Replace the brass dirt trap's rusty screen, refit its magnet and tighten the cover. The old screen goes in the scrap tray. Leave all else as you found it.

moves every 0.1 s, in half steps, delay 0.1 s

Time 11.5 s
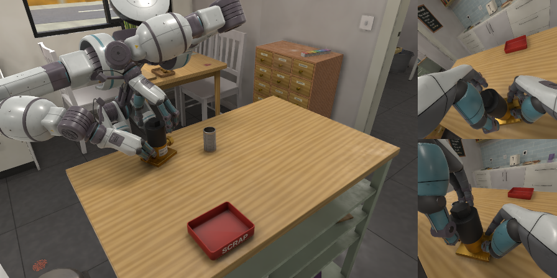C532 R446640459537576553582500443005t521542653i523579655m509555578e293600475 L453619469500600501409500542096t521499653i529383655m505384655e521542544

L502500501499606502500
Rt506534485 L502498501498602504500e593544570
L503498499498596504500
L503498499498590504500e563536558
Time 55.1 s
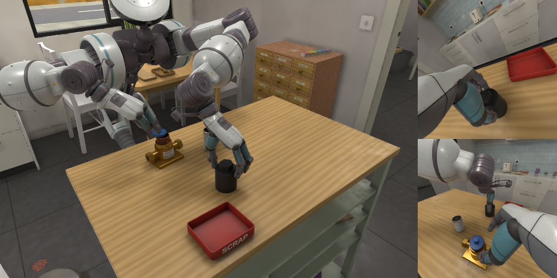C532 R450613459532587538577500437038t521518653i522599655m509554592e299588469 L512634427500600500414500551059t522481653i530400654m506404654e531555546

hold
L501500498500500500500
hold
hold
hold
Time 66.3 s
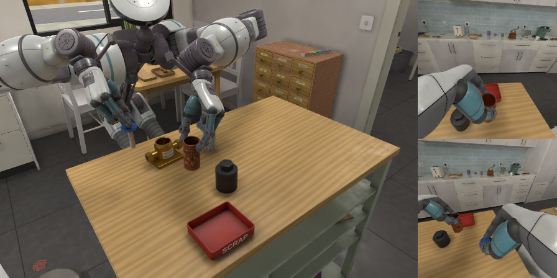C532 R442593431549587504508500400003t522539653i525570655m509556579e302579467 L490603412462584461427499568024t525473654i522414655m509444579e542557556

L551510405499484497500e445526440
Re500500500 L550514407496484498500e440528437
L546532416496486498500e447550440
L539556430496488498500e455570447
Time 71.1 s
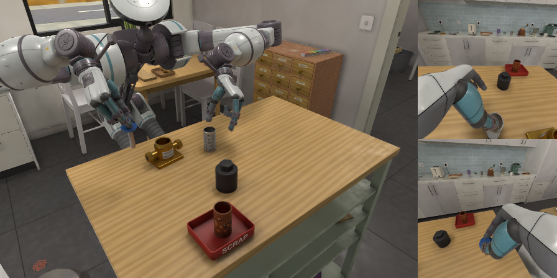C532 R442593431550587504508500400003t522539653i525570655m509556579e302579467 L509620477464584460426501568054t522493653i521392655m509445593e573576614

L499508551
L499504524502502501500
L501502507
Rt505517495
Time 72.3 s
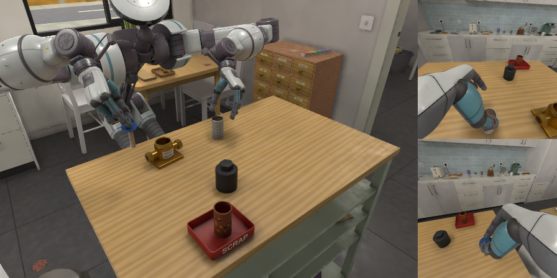C532 R442593431550587504508500400004t523539653i525570655m509556579e302579467 L512621499463584461428501569054t522493653i521392655m509445593e574577637

L507506521
Rt502517495 L504502506
hold
hold
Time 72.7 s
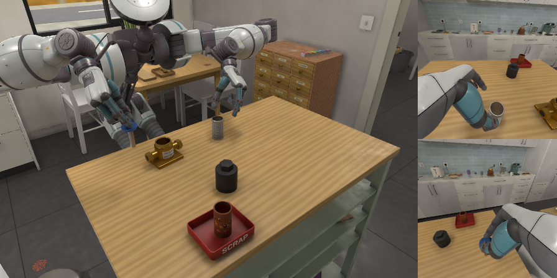C532 R442593431550587504508500400004t523539653i525570655m509556579e302579467 L514621504463584461428500569054t522493653i521392655m509445593e574579644

L492510498t500498500i500501500
L484522497t500494500i500504500
L478532494t500491500i500508500e501506476
L478536491t500495500i500504500
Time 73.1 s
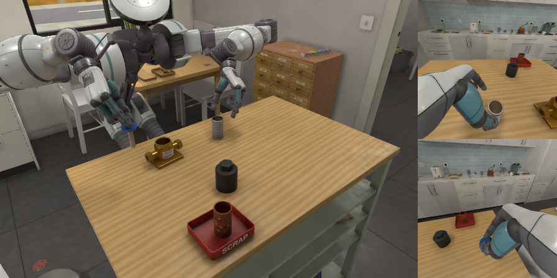C532 R442593431550587504508500400004t523539653i525570655m509556579e302579467 L513624504463584461428500569051t521491653i521393655m509445593e574580642

L478532489t500496500i500504500
L483526489t500497500i500504500
L492512494t500497500m500500499
L498504499t499500500i500501500m499500500
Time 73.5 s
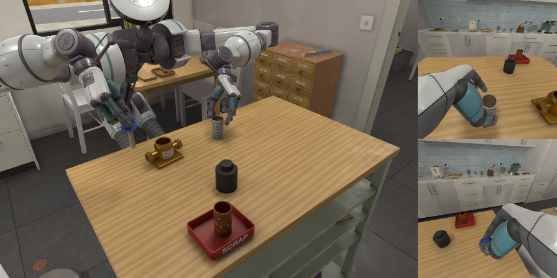C532 R442593431550587504508500400004t523539653i525570655m509556579e302579467 L508630502463584461428500569041t522484653i521400655m509445593e575582637

Lt500499500i500501500
Lt501493499i501508499m500500499
Lt500499500i500502500m500500501
Lt500497500i500503500
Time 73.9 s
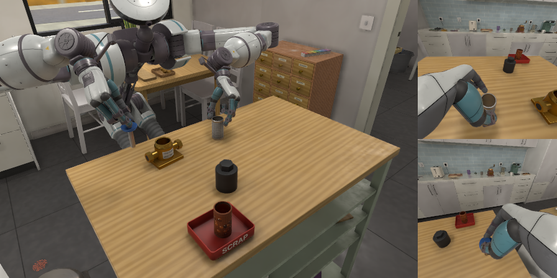C532 R442593431550587504508500400004t523539653i525570655m509556579e302579467 L508631501463584461428500569037t522482653i522404655m508445592e575583636

Lt500496500i500504500m500500501
Lt500491500i501509500
Lt500490500i501511500
Lt500490500i500505500
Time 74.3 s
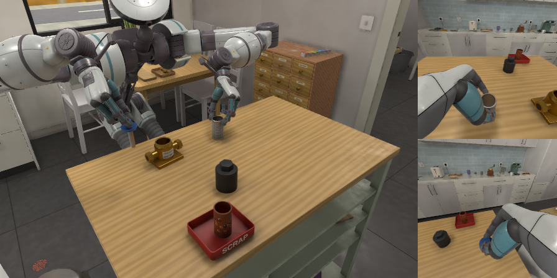C532 R442593431550587504508500400004t523539653i525570655m509556579e302579467 L508631501463584461428500569026t521475653i522411655m508446593e575583636

Lt500498499i500504499m500500499
Lt501491498i501511497m500500496
Lt501485497i502518496
Lm500500496
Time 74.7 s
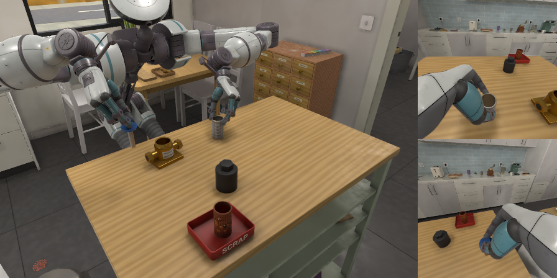C532 R442593431550587504508500400004t523539653i525570655m509556579e302579467 L508631501463584461428500569025t521474653i522412654m508446591e575583636

L498496499t502482496i503517496m500500496
L498480499502502501500m500500496
L500460500m500500496
Re500502500 L500436500500504500500e496462507
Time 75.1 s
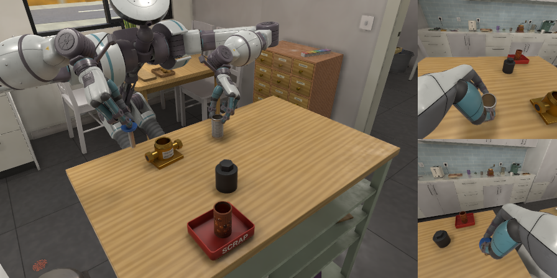C532 R442593431550587504508500400004t523539653i525570655m509556579e302579467 L508628501462585462428500570024t521473653i523413654m508445586e575582636

L498418499500506500500m500500496e496454507
L490406493500508500500e493448496
L478410482500510500500t502483497i502517496m500500496e492450476
L453438464500510500500e494462444
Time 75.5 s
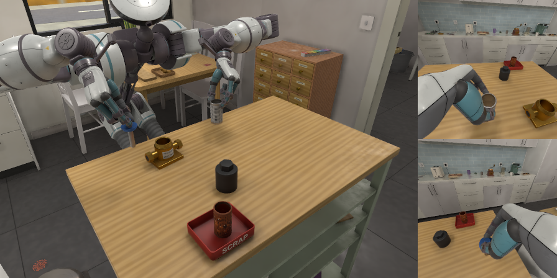C532 R442593431550587504508500400004t523539653i525570655m509556579e302579467 L506610500461585464432500573024t521473653i523413654m508445581e574573637

L430468448500510500500m500499498e493470414
L419488438500510500500e489474399
Rt501517495i503483493 L417498437500510500500e486480397
L416500439499510502500e481488397
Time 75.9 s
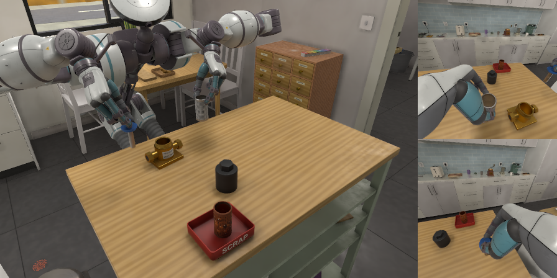C532 R442593431549587504508500400004t523539653i525570655m509556579e302579467 L491604489458585467438500578025t521474653i523413654m508444579e572565620

L417502442499510502500e476490399
L418500440498510499500e472490402
L419500438498510499500e467490404
L424504442499508502500e466500410
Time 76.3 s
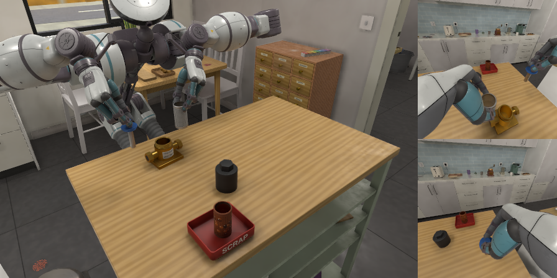C532 R442593431549587504508500400003t522539653i525569655m509556579e302579467 L473604476456585471444500583025t521474653i523413654m508444579e567562597

L432510449499508502500e467502422
L452522465
L475528483498502499500
L492520494
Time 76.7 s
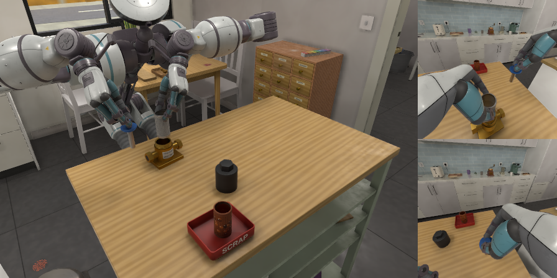C532 R442593431549587504508500400003t521539653i525569655m509556579e302579467 L460607466454585473448499585025t521474653i523413654m508444579e560562580

hold
L501500503499500502500
hold
hold
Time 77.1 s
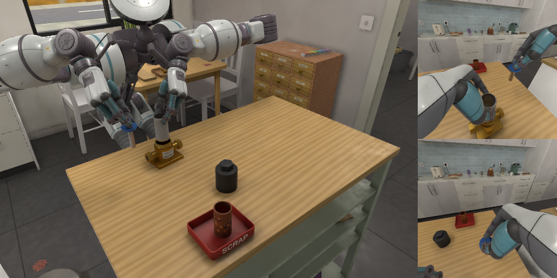C532 R442593431550587504508500400003t521539653i525569655m509556579e302579467 L460609466454584473448500585025t521474653i523413654m508444579e560564579

L500510500
L497518501
L497520501
L500516500
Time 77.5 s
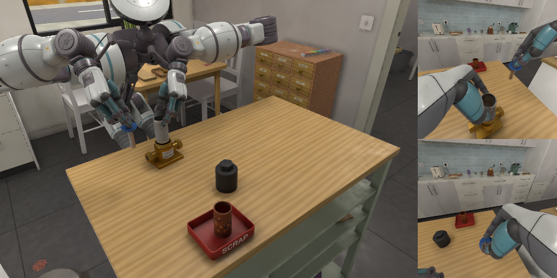C532 R442593431550587504508500400003t521539653i525569655m509556579e302579467 L459612466454584472448500586025t521474653i523413654m508444579e560565578

L500510500
hold
Rt503517495
hold
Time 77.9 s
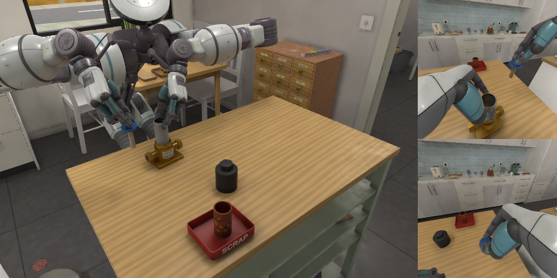C532 R442593431550587504508500400003t522539653i525569655m509556579e302579467 L459613466454584472448500585025t521474653i523413654m508444579e560567578

L502502501
L502516501e500502500
L500532500
L500544500
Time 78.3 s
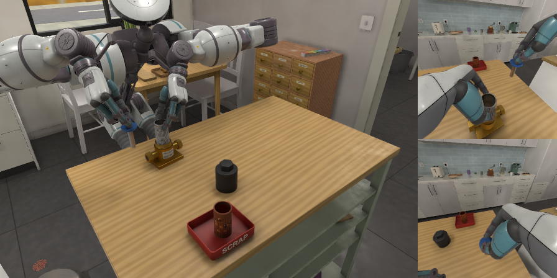C532 R442593431550587504508500400003t522539653i525569655m509556579e302579467 L460616466454584472448500585025t521474653i523413654m508444579e560567578

L500550500
L500544500t503482496e504524497
L500532500
L500520500
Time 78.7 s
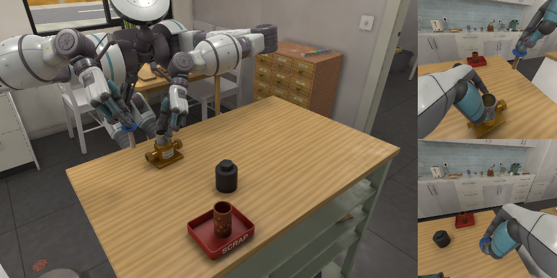C532 R442593431550587504508500400003t522539653i525569655m509556579e302579467 L460625466454584472448500585025t522473653i523413654m508444579e561574577

L499516502
L500508500
hold
hold
Lt501487498i501513498
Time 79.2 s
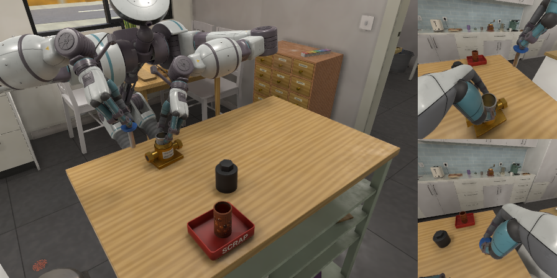C532 R442593431550587504508500400003t522539653i525569655m509556579e302579467 L460628466454584472448500586025t523473653i523413654m508444579e561576577

L500502500500498500500t500496499i500504499
L500502500500496500500t500501500i500499500
L500502500500496500500
L500502500501496498500i500499500
L502498501501496498500t500501500
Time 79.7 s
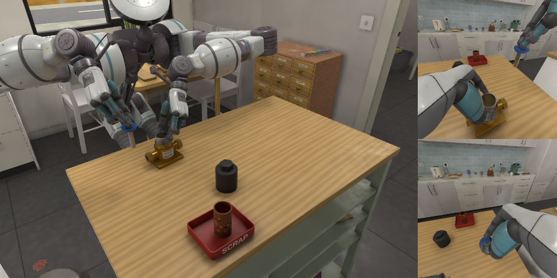C532 R442593431550587504508500400003t522539653i525569655m509556579e302579467 L460628466454584471446500584027t523475653i523411655m508444579e561576576

L504480502504496497500t500503500i500497500
L508460502506494496500t499507500i499493500m500501504e492454498
R504498511500494500500 L520444496511490492500t499509500i499490500m500500507e486432497
R508498520500486500500 L534438485515486487500t499510500i499489500m500500507e479426492
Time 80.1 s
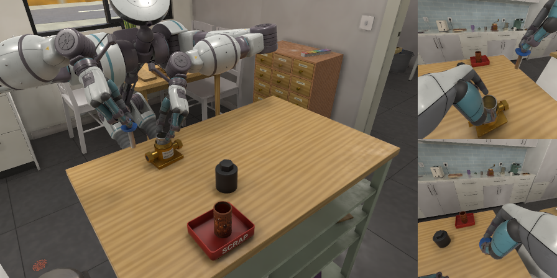C532 R442593431550587504508500400003t522539653i525569655m509556579e302579467 L461624466457586472443499582032t522478653i522407655m508445580e560571576

R515498529498478499500 L553456464517482484500t500510500i500489500m500500508e470436479
R519502538501472498500 L568484442517480484500t500511500i500489500m500500506e468458469
R524500541501468498500 L576498431517478484500t500511500i500489500m500501505e467466464
R527498545501466498500t504517495i502484494 L578500431517478484500t500511500i500489500e466474461
